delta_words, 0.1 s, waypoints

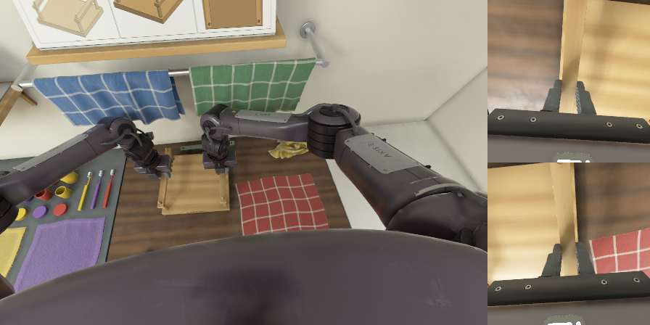R -82 686 354, 0 100 5, 100 0 8, 21. L -304 686 334, 0 100 5, 100 0 8, 21. Base. Head -8 60. Camera 1556, 0 87 50, 100 0 0

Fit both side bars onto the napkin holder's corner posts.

R down 2 tipaway 0 open 19 L left 2 down 2 tipaway 0 open 19 B500500500 E500499
